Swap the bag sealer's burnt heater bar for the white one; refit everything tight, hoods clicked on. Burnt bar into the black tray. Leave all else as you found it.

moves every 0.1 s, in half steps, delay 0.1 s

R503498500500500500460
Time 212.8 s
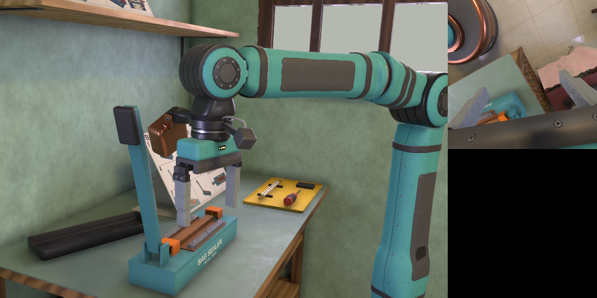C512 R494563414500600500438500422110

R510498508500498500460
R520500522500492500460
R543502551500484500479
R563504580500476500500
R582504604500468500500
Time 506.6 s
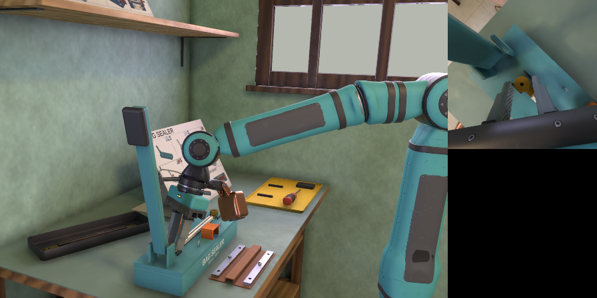C512 R473607475477595480436500577031

hold
hold
R503496500500500500500
hold
R502498499500502500469
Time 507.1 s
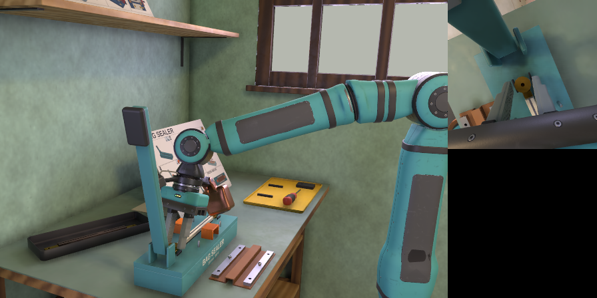C512 R473607475483595474416500554031

R502498499500510500500
R502498499500518500500
R502498499500518500500
hold
hold
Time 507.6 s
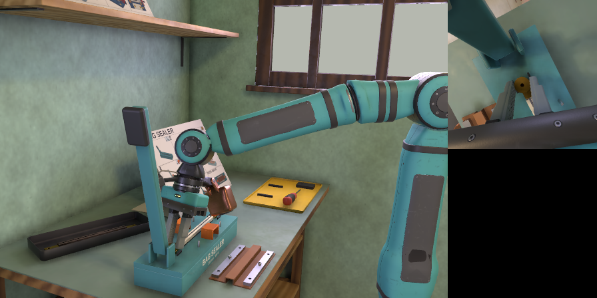C512 R472607475481595476420500560024

hold
hold
hold
R502498499500536500500
R502498499500572500500
R503498500498580501500
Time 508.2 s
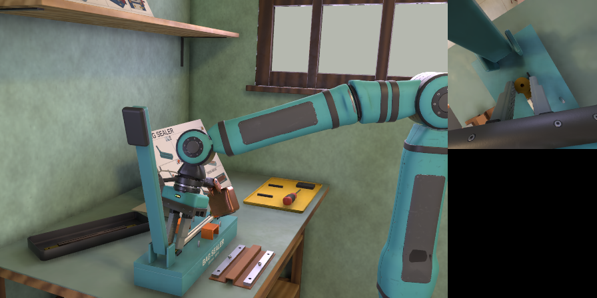C512 R472607475479595478428500569023

R503496500497550500500
R504496499
hold
hold
R503496500498504501510
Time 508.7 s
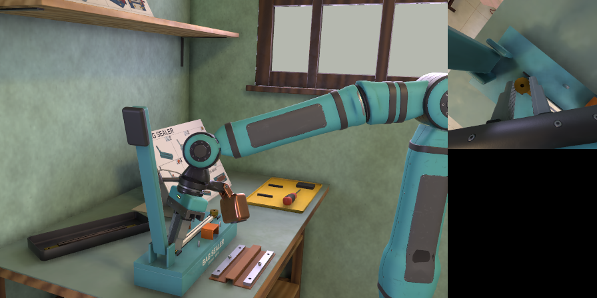C512 R472607475474595485450500586023

hold
hold
hold
hold
hold
R503486500500498500500
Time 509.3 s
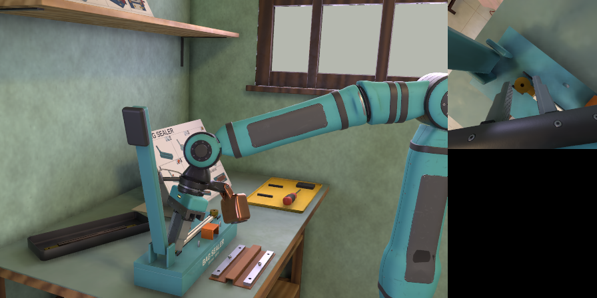C512 R472607475473595484451500587033

R504474502502494499500
R510460508502478499500
R516456516500456500500
R526464526500428500500
R531476534500408500500
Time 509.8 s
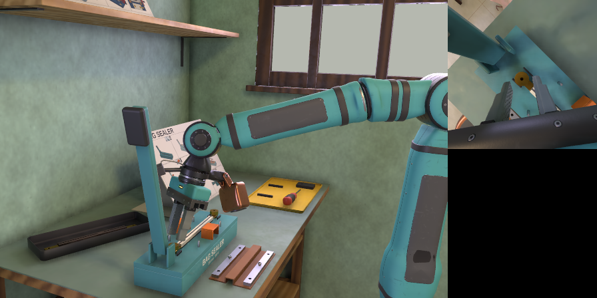C512 R474600477476595481437500578033

R537488540500392500500
R541492545500384500500
R543494548503378500500
R544492550503374500500
R544494550503372500500
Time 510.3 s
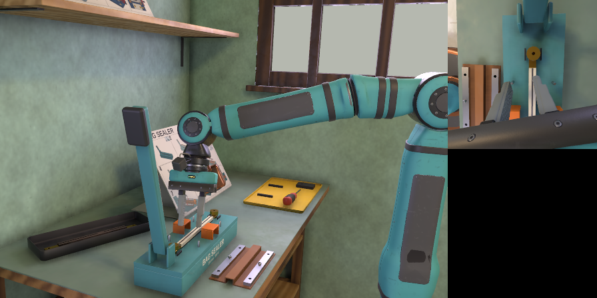C512 R482598486498595470400500505033

R546494551502370499500
R544494550502374499500
R543492548502378499500
R534492542500396500500
R527494532500422500500
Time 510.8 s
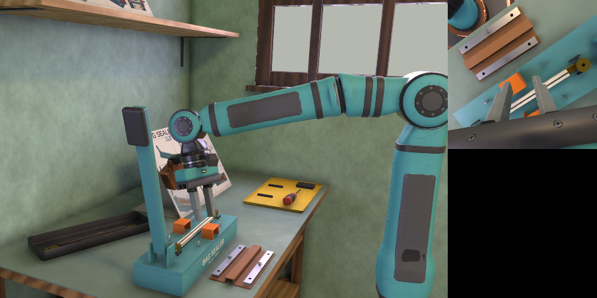C512 R491597497523596482439500421033

R517496520500452500500
hold
hold
hold
R503502500500500500523
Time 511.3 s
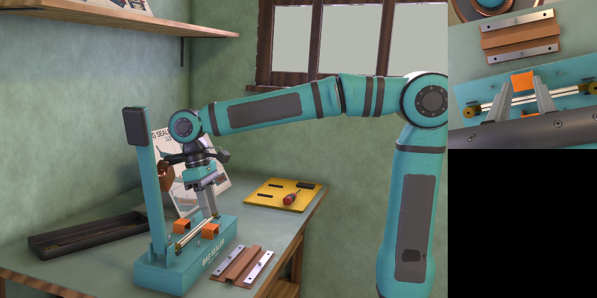C512 R493597501527596489464500407033

R504516499
R504534499
R503552500
R503556500
R503548500
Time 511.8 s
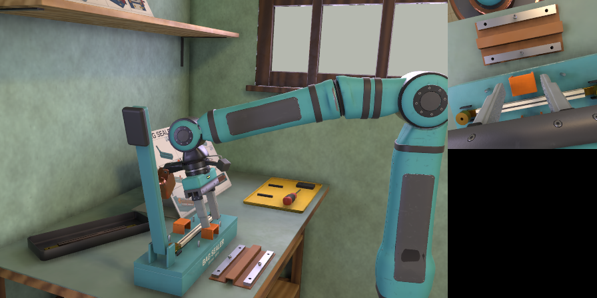C512 R494603501528596489464500407056

R503530500501500502500
hold
hold
hold
R502498499500500500460
R502498499500500500460
